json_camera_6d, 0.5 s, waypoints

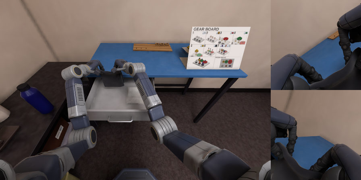R -132 -128 706, -43 36 83, -33 -92 23, 1, tips 15 34 126, 25 50 126, 5 51 127, -10 43 56, -22 42 51. L -229 -128 707, 18 28 94, -13 96 -26, 1, tips 15 -36 125, 25 -51 126, 7 -52 126, -10 -43 56, -22 -42 51. Base. Head 0 46. Camera 1323, 0 -69 -72
{"right": {"position": [-0.132, -0.128, 0.706], "rotation": [-0.841, 0.173, -0.512, -0.329, -0.916, 0.231], "gripper": 0.001, "thumb": [0.015, 0.034, 0.126], "index": [0.025, 0.050, 0.126], "middle": [0.005, 0.051, 0.127], "ring": [-0.010, 0.043, 0.056], "little": [-0.022, 0.042, 0.051]}, "left": {"position": [-0.229, -0.128, 0.707], "rotation": [0.976, 0.072, -0.206, -0.125, 0.958, -0.259], "gripper": 0.001, "thumb": [0.015, -0.036, 0.125], "index": [0.025, -0.051, 0.126], "middle": [0.007, -0.052, 0.126], "ring": [-0.010, -0.043, 0.056], "little": [-0.022, -0.042, 0.051]}, "base": [0.000, 0.000, 0.000], "head": [0.002, 0.799]}

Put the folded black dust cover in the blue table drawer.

{"right": {"position": [-0.131, -0.093, 0.735], "rotation": [-0.842, 0.168, -0.513, -0.329, -0.913, 0.240], "gripper": 0.000, "thumb": [0.017, 0.055, 0.119], "index": [0.022, 0.040, 0.122], "middle": [0.005, 0.040, 0.121], "ring": [-0.010, 0.043, 0.056], "little": [-0.022, 0.042, 0.051]}, "left": {"position": [-0.230, -0.093, 0.736], "rotation": [0.976, 0.070, -0.208, -0.126, 0.955, -0.267], "gripper": 0.000, "thumb": [0.016, -0.055, 0.119], "index": [0.022, -0.042, 0.122], "middle": [0.005, -0.043, 0.121], "ring": [-0.010, -0.043, 0.056], "little": [-0.021, -0.042, 0.051]}, "base": [0.000, 0.000, 0.000], "head": [0.003, 0.799]}
